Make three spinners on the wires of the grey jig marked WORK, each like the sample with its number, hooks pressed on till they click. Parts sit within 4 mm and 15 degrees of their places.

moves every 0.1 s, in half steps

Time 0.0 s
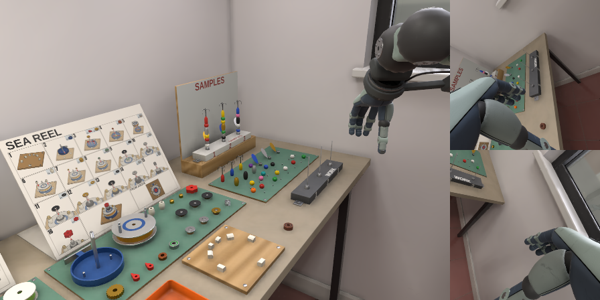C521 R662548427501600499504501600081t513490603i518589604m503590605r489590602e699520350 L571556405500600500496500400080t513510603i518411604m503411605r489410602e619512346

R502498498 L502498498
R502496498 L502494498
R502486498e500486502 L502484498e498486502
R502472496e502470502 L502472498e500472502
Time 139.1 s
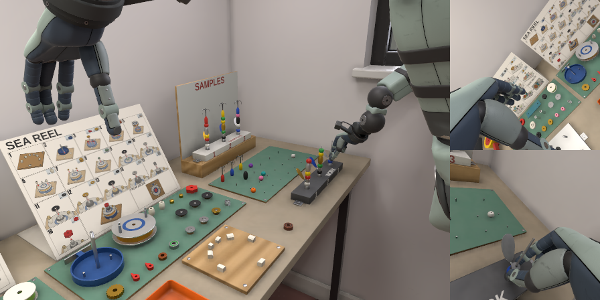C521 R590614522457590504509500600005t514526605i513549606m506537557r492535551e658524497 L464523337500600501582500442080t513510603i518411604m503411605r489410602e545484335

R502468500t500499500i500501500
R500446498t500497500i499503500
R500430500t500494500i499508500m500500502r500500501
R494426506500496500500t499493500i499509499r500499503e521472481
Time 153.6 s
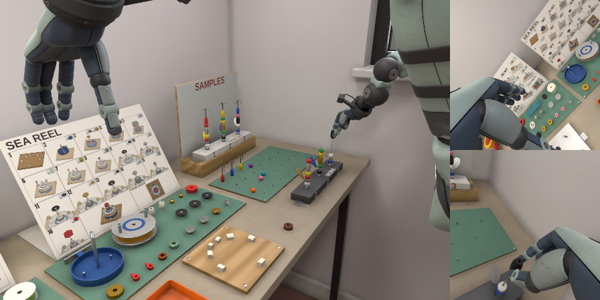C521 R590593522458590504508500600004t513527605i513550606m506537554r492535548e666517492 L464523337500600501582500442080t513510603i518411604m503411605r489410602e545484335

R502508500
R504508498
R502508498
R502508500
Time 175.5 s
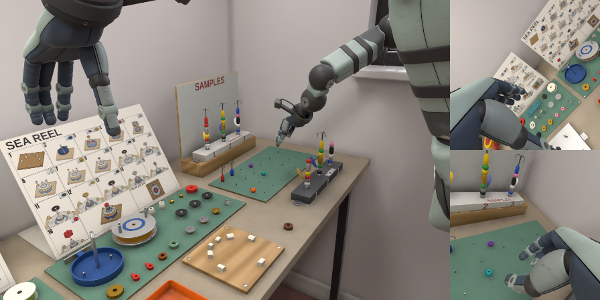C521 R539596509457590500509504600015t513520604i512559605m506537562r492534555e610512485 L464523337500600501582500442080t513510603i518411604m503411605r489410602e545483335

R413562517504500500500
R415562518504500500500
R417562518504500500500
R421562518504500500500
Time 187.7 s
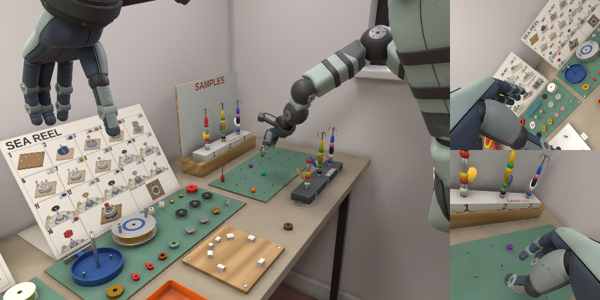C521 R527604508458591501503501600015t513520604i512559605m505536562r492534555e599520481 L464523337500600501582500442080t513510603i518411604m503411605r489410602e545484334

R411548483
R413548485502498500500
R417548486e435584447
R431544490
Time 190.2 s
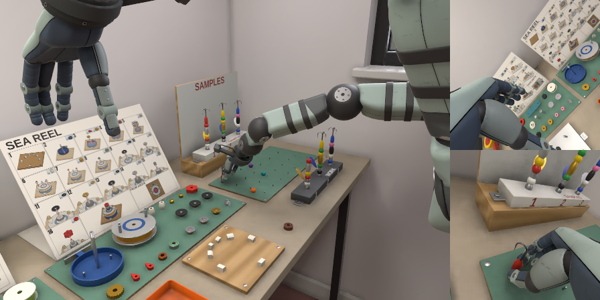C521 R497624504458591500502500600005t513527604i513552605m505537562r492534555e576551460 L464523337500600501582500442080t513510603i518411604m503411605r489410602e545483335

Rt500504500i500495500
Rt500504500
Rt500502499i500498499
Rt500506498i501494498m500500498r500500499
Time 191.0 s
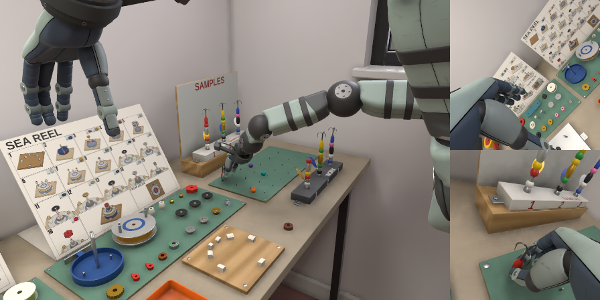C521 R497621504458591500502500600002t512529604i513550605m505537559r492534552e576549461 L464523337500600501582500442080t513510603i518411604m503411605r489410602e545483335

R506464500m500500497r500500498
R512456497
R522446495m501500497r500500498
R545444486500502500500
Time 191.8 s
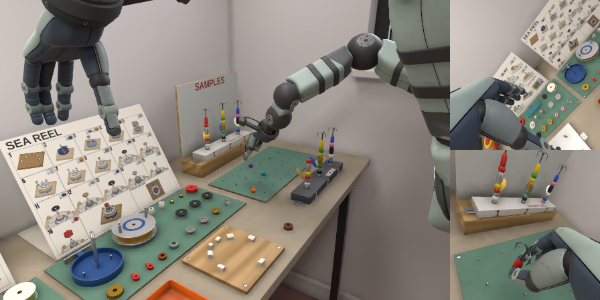C521 R518600497457590502504500600002t513529604i513550605m506537554r492535549e590522473 L464523337500600501582500442080t513510603i518411604m503411605r489410602e545483335

R598462465500504498500
R600464465500504498500
R600466465500504500500e550442503
R600468465e545432484
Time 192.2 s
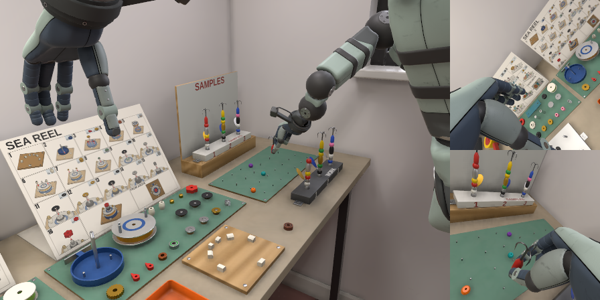C521 R539593489457590503506500600002t513529604i513550605m506537554r492535549e602510477 L464523337500600501582500442080t513510603i518411604m503411605r489410602e545484334

R600472465498504498500e543436478
R592476467498504498500e539444474
R581482472e533456474
R565492479500502498500
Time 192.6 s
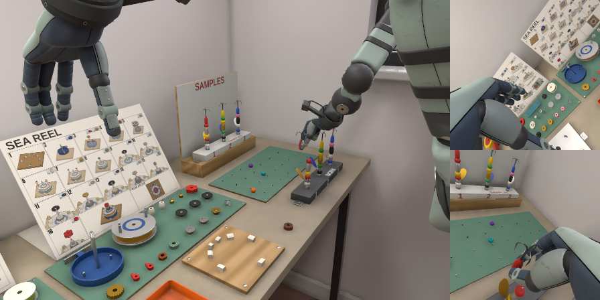C521 R557588482457590503508500600002t513529604i513550605m506537554r492535549e611497472 L464523337500600501582500442080t513510603i518411604m503411605r489410602e545484335

R547500486
R526510493
R510518497
R504514500
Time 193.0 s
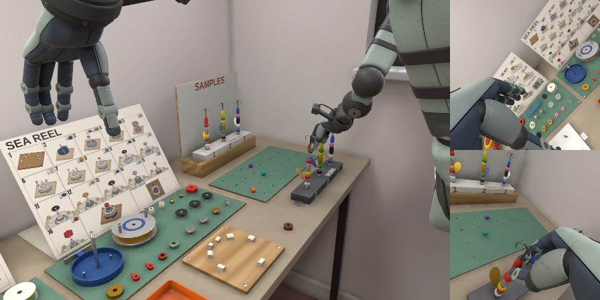C521 R562591481458591503508500600002t513529604i513550605m506537554r492535549e611496471 L464523337500600501582500442080t513510603i518411604m503411605r489410602e545484335

R502506500
hold
hold
hold
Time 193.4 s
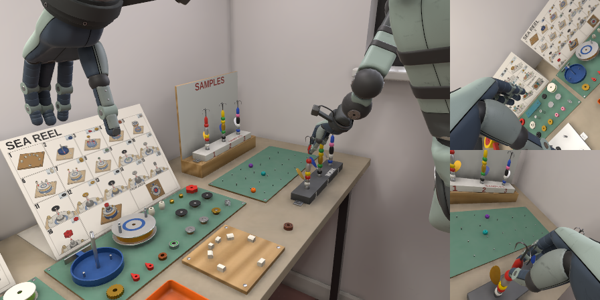C521 R562591481458591503508500600002t513529604i513550605m506537554r492535549e610497471 L464523337500600501582500442080t513510603i518411604m503411605r489410602e545484335

hold
hold
R500500502
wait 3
R502502498502500502500
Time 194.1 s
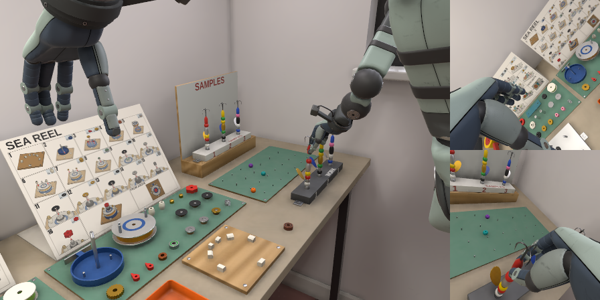C521 R561591481458591503508500600002t513529604i513550605m506537554r492535549e610497471 L464523337500600501582500442080t513510603i518411604m503411605r489410602e545484335

R502506498504500504500
R504510500
R504510500
R504508500
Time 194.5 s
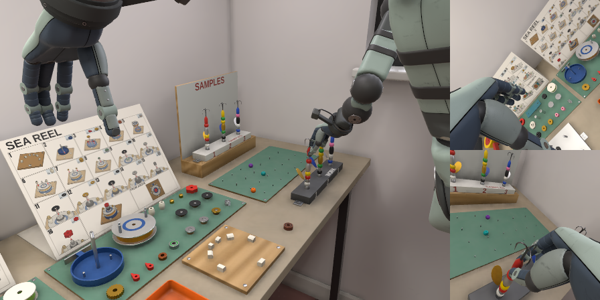C521 R561593480457590505508498600002t513529604i513550605m506537554r492535549e607498470 L464523337500600501582500442080t513510603i518411604m503411605r489410602e545484335

R504508502
R502508502
R502508500
hold
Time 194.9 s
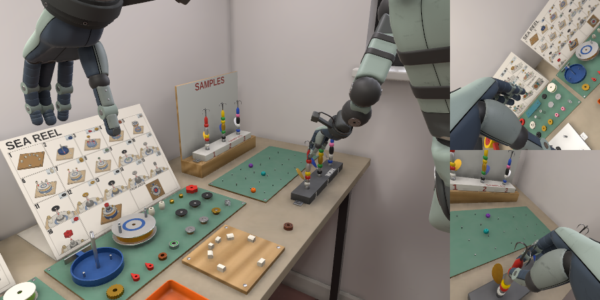C521 R561595481457590505508498600002t513529604i513550605m506537554r492535549e606499470 L464523337500600501582500442080t513510603i518411604m503411605r489410602e545484335

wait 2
Rt501503499i501496499
Rt500501500i500499500
Rt500499500i500501500
R502500500
Rt500499500i500501500
Rt500499500i500501500
Rt500495500i499506500
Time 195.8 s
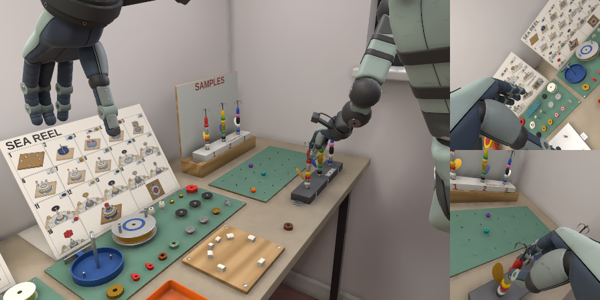C521 R561595480457590505508498600005t512527604i513552606m506537554r492535549e606499470 L464523337500600501582500442080t513510603i518411604m503411605r489410602e545484335

Rt500493500i499507500m500501503r500499503
Rt500494500m500500503r500499505
hold
Rm500498504r500500504
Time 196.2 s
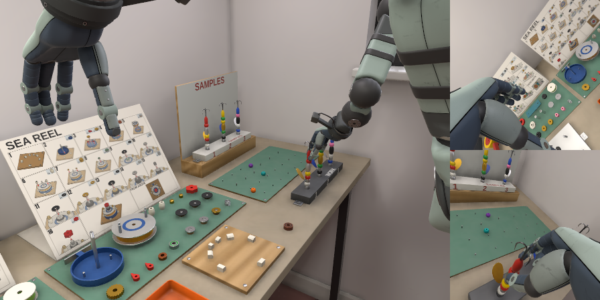C521 R561595480457590505508498600014t512521604i513558606m506537557r492534553e606499470 L464523337500600501582500442080t513510603i518411604m503411605r489410602e545484335

Rm500499504
hold
hold
Rm500500502
hold
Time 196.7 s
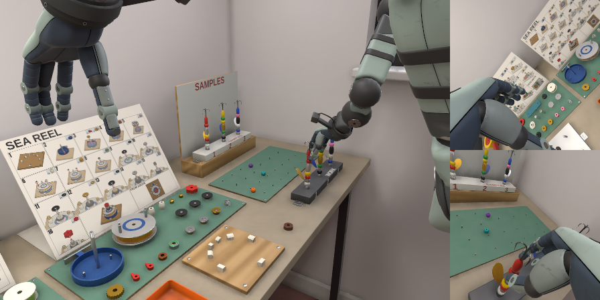C521 R561595480457590505508498600014t512521604i512559606m506536561r492534555e606499470 L464523337500600501582500442080t513510603i518411604m503411605r489410602e545484335

R510496499
R522488499m499501501e511480485
R532474498e525466479
R536458496e545460484
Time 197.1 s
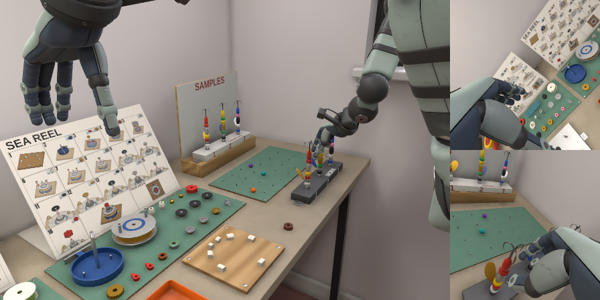C521 R566591480457590505508498600015t512521604i513559606m505536562r492534555e608495467 L464523337500600501582500442080t513510603i518411604m503411605r489410602e545483335

R528446499506498494500e549462481
R512438499517494487500e532464468
R498438500523490481500
R490444503527488479500
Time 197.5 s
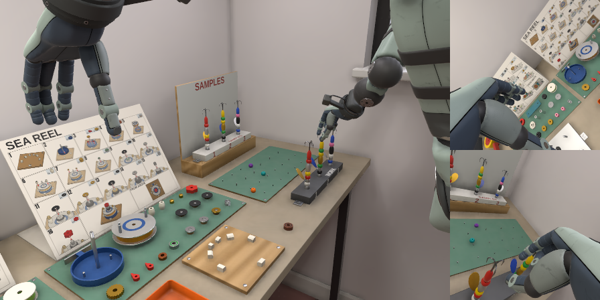C521 R568578480466593515502485599015t512521604i513559606m505537562r492534555e616487461 L464523337500600501582500442080t513510603i518411604m503411605r489410602e545484334

R484456509527488479500
R477466515527488479500e475490447
R471482520529488478500e457498442
R465500522529488478500e440516455
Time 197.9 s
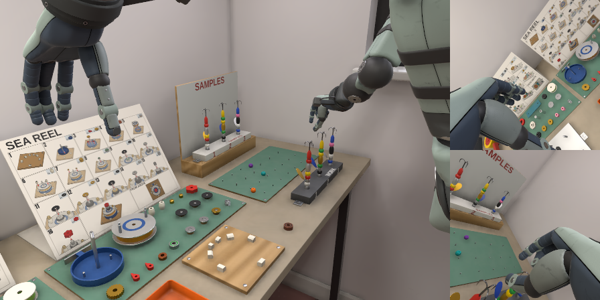C521 R562573484479592532489465593015t512521604i513559606m505537562r492534555e611485450 L464523337500600501582500442080t513510603i518411604m503411605r489410602e545484335

R463520522527488481500e428530460
R465534522525488483500e423538454
R473538517517492487500e434540465
R485530513510496493500
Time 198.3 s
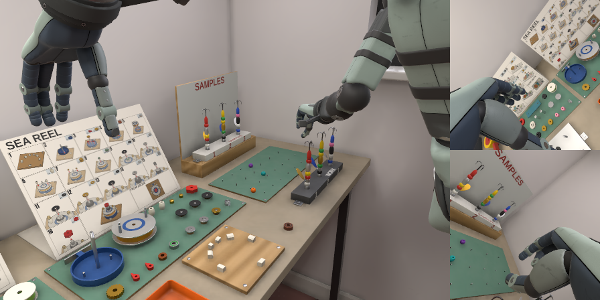C521 R555580489488589545477454586015t512521604i513559606m505537562r492534555e596492441 L463524337500600501582500442080t513510603i518411604m503411605r489410602e545484335

R494520506
hold
hold
hold
hold
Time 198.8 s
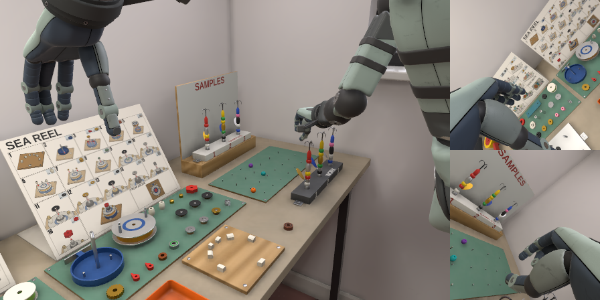C521 R555581489488588545477453585015t512521604i513559606m505537562r492534555e593494441 L464523337500600501582500442080t513510603i518411604m503411605r489410602e545484335

Rt504501501i500502500m500500501
Rt524512498i500518499m500502514r500499506
R504500502t540529488i501541492m498523538r498506528
Rt540545473i505551482m498566538r495541545
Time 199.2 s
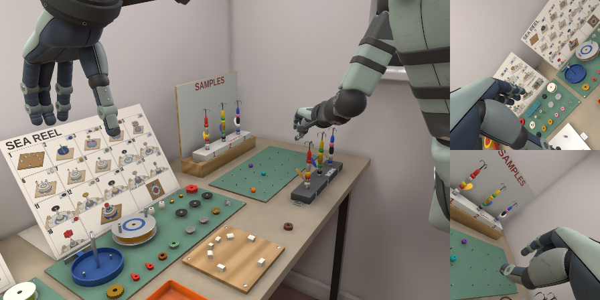C521 R555581490487588545477453585015t533529603i512576605m505538577r492533563e593494441 L464523337500600501582500442080t513510603i518411604m503411605r489410602e545484335

Rt520552463i508541480m499584515r491578529
Rt497544466m501573487r492579504
Ri506509493r499550486
Rt490512492i503506494
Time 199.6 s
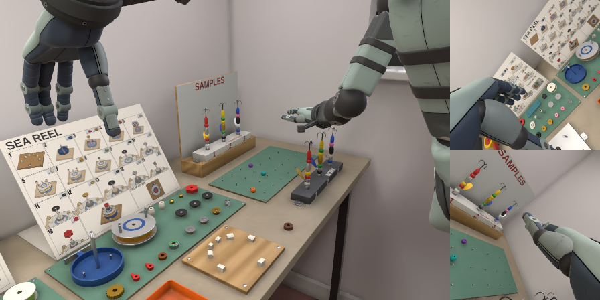C521 R555582490487588545477453585025t552583565i520616586m504625590r483613591e593495441 L464523337500600501582500442080t513510603i518411604m503411605r489410602e545484335

Rt495504498m500504496r502508493
R502506500t498502499r501506494
R502520500t498501500
R504540500
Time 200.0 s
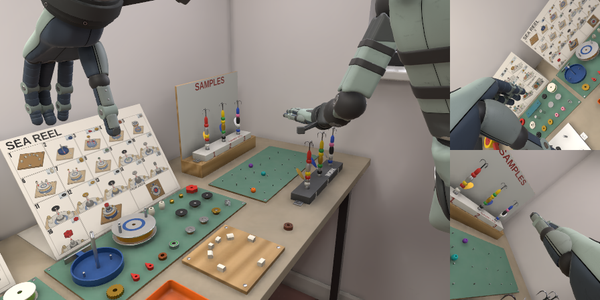C521 R555583490487588545477453585025t547587562i522620582m504629586r485621583e592496441 L464523337500600501582500442080t513510603i518411604m503411605r489410602e545484335

R504558502
R502562502
R502554500
R504540500t501500500
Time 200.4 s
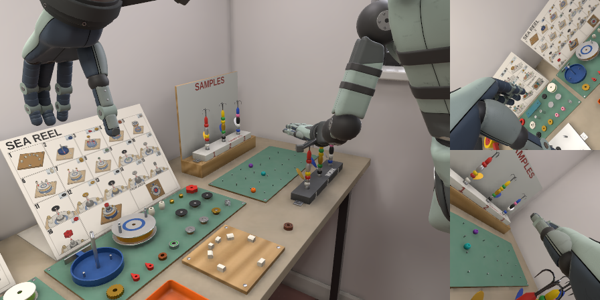C521 R555596490488588545477453585025t546588563i522620582m504629586r485621582e583506441 L463523337500600501582500442080t513510603i518411604m503411605r489410602e545484335

R504528500
R504522500
R502520502t498501500
R500518504t497501500
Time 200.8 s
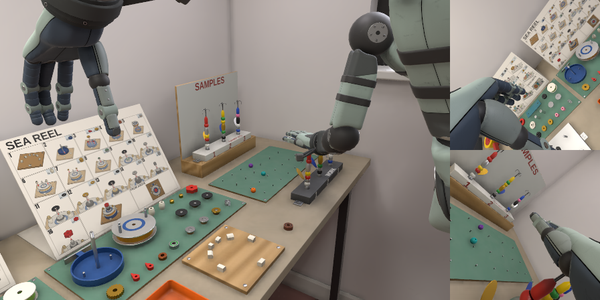C521 R555601490487588546477453585025t548587562i522620582m504629586r485621582e580511441 L464523337500600501582500442080t513510603i518411604m503411605r489410602e545483335

R502522502
R502522502
R500520500t502499500
hold
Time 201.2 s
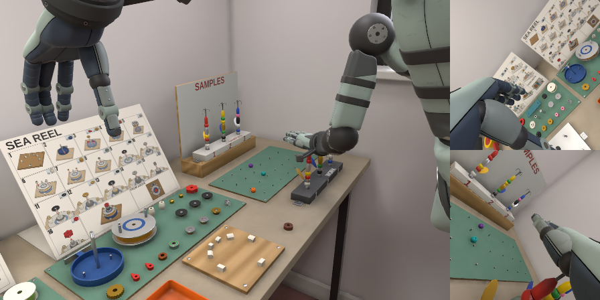C521 R555601490488588545477453585024t545588562i522620582m504629586r485621582e580511442 L464523336500600501582501442080t513510603i518411604m503411605r489410602e545484335

R500520500
hold
R500512498
R502498496
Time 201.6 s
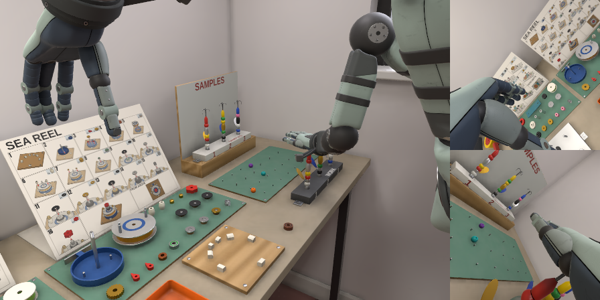C521 R555601490488589545477454586025t547587562i522620582m504629586r485621582e580511442 L464523337500600501582500442080t513510603i518411604m503411605r489410602e545484335

R504480502502498502500
R509460510502496502500
R523454525502492502500
R541464550502484502500
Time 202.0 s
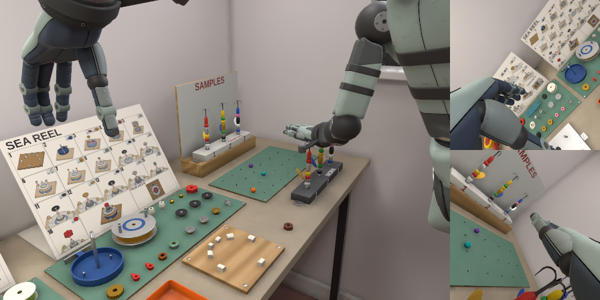C521 R556595492486589544474453585025t547587562i522620582m504629586r485621582e585504443 L463524337500600501582500442080t513510603i518411604m503411605r489410602e545484335

R550484567502478500500e546476576
R550504571500478500500
R541520560500482500500
R528528539500490500500
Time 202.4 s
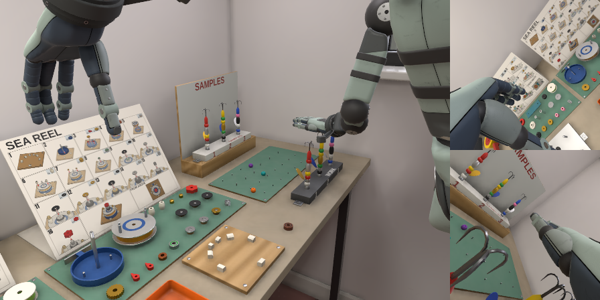C521 R566595506479588542461453579025t547587562i522620582m504629586r485621582e595501460 L464523337500600501582500442080t513510603i518411604m503411605r489410602e545484335

R515528517500496500500
R506522504
R502520500
R500520502
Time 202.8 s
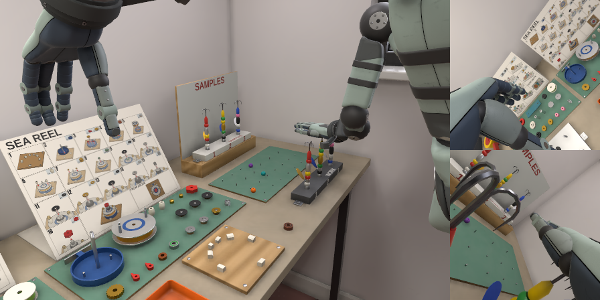C521 R567600508479588542460453579025t547587562i522620582m504629586r485621582e593506464 L464523337500600501582500442080t513510603i518411604m503411605r489410602e545484334

R500518504
R502522504
R502524504
hold
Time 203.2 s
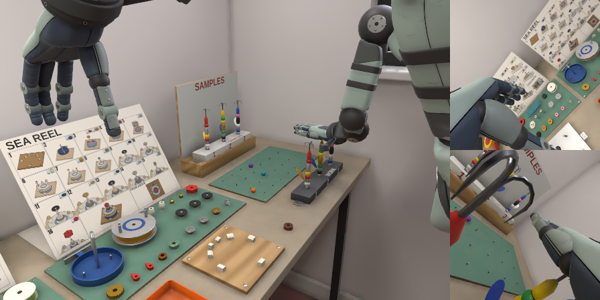C521 R567601509480588542459453578025t547587562i522620582m504629586r485621582e593507465 L464523336500600501582501442080t513510603i518411604m503411605r489410602e545484335

hold
hold
hold
R502508502
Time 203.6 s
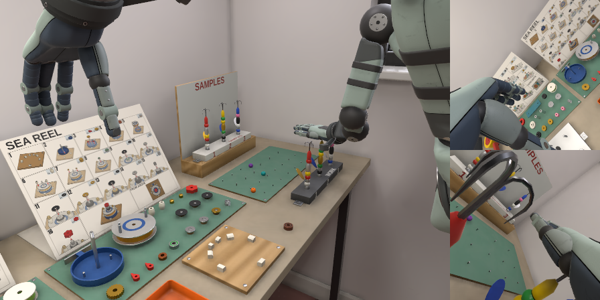C521 R567601508480589541459454579025t547587562i522620582m504629586r485621582e594507465 L464523336500600501582500442080t513510603i518411604m503411605r489410602e545484335

R504494502
R506476506
R511458511504498504500
R524458529502496502500
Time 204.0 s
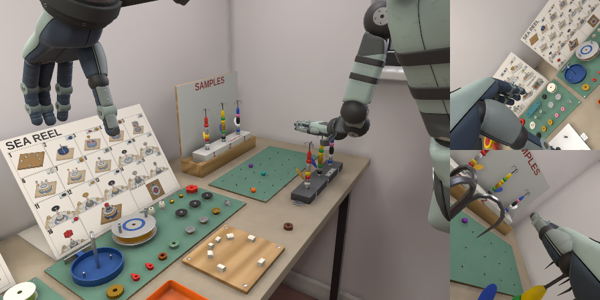C521 R568597510479589541459454578025t547587562i522620582m504629586r485621582e598502465 L463524337500600500582500442080t513510603i518411604m503411605r489410602e545484335

R538470546500494502500
R545490560500490502500
R547506564500490500500
R541518558500490500500
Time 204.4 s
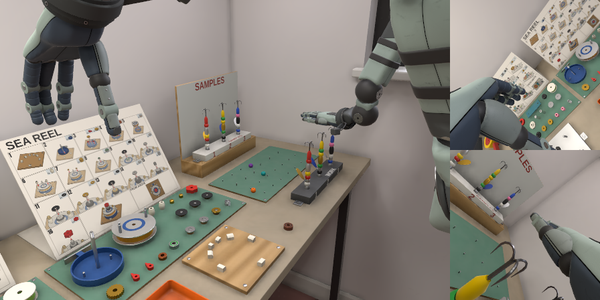C521 R577594521476588540455453576025t547587562i522620582m504629586r485621582e622497478 L464523337500600501582500442080t513510603i518411604m503411605r489410602e545484334

R530528544500492500500
R519532527500494502500e526534539
R511532511e508532530
R504526504e495526520
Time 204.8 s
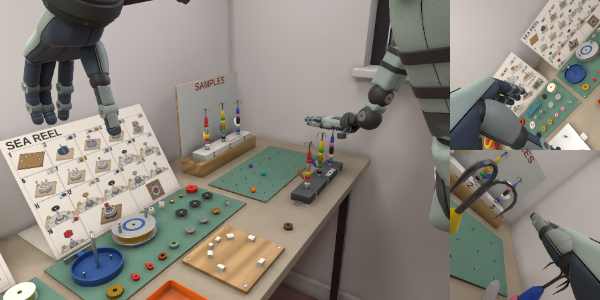C521 R581601528474588539452453574025t547587562i522620582m504629586r485621582e629503486 L464523337500600501582500442080t513510603i518411604m503411605r489410602e545484334

R502520500e491520513
R500516498500500500500e490514509
R500516500e490516509
R500520500e491518511
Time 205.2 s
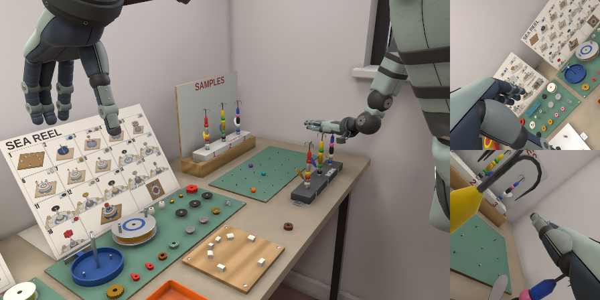C521 R581604528474588540452453574025t547587562i522620582m504629586r485621582e628506488 L464523337500600501582500442080t513510603i518411604m503411605r489410602e545484335

R500524502
R500524502
hold
hold
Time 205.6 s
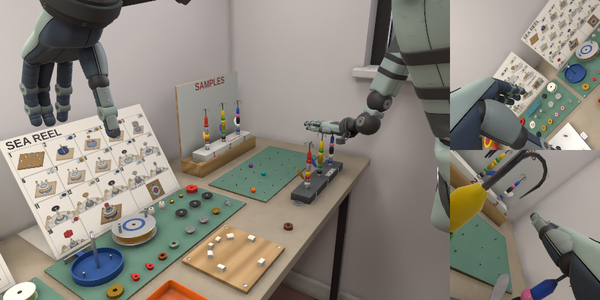C521 R581604528475589539452453574025t547587562i522620582m504629586r485621582e628506488 L464523336500600501582501442080t513510603i518411604m503411605r489410602e545484335

hold
R502508500
R502490498
R502458498
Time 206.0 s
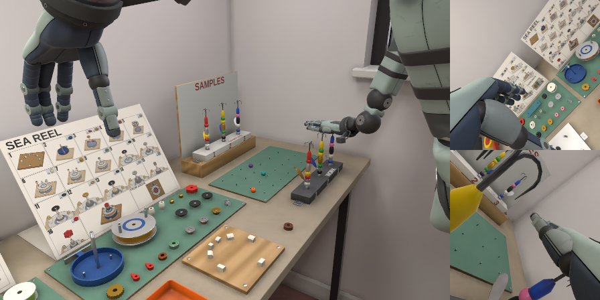C521 R581604528475589538451455575025t547587562i522620582m504629586r485621582e628505487 L464524337500600500582500442080t513510603i518411604m503411605r489410602e545484335

R504424494
R513402487
R521398485
R523412485
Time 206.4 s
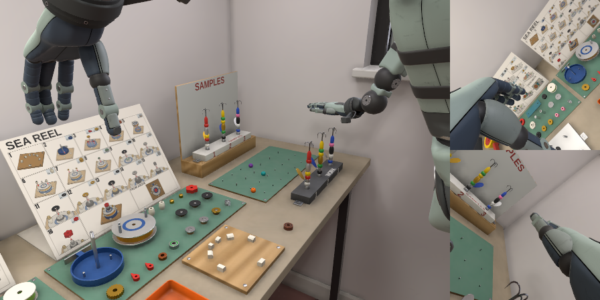C521 R583585526474588539452453574025t547587562i522620582m504629586r485621582e637491475 L464523337500600501582500442080t513510603i518411604m503411605r489410602e545484334

R523434485e527454439
R519454489e509466449
R514470491e500478464
R508486496e497490482
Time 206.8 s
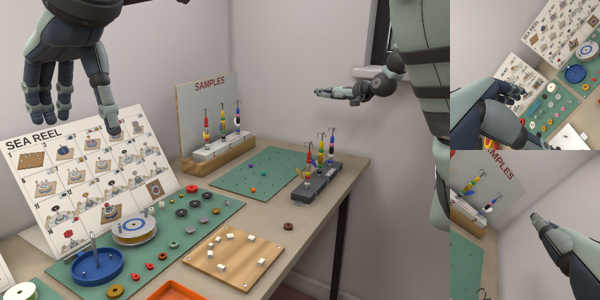C521 R587574524474588539452453574025t547587562i522620582m504629586r485621582e641483464 L464523337500600501582500442080t513510603i518411604m503411605r489410602e545484335

hold
R504498500
hold
R502500500
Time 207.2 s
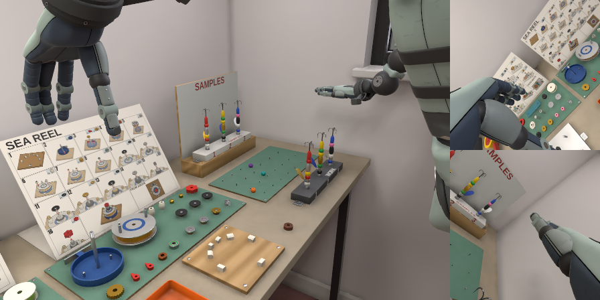C521 R587573524474588539452453574025t547587562i522620582m504629586r485621582e641483463 L464523337500600501582500442080t513510603i518411604m503411605r489410602e545484335

hold
hold
hold
hold
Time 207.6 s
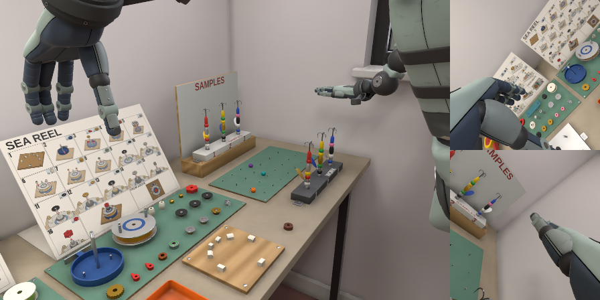C521 R587574524474588539452453574025t547587562i522620582m504629586r485621582e641483463 L464523337500600501582500442080t513510603i518411604m503411605r489410602e545484335

hold
hold
hold
hold
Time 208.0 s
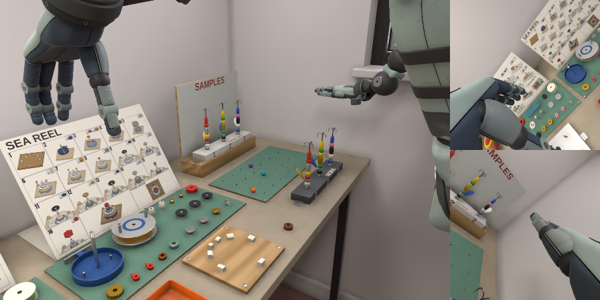C521 R587574524474588539452453574025t547587562i522620582m504629586r485621582e641483463 L464523337500600501582500442080t513510603i518411604m503411605r489410602e545484335

done
